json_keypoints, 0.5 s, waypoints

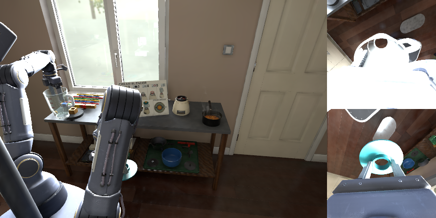R 342 -34 149, 23 -12 -97, 46 89 0, 55. L 414 498 367, 0 0 -100, -9 -100 0, 80. Base. Camera -112 -520 811, 76 44 -48, 50 -86 0
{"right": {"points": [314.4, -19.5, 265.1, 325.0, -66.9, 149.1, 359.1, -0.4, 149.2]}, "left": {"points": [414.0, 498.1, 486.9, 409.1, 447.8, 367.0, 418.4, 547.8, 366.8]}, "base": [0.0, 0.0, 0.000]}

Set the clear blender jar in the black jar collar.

{"right": {"points": [314.7, -19.8, 265.1, 327.6, -62.6, 149.2, 357.1, -5.0, 149.2]}, "left": {"points": [414.2, 497.8, 487.8, 409.1, 445.8, 368.0, 418.8, 549.1, 367.7]}, "base": [-0.3, -3.5, 0.002]}
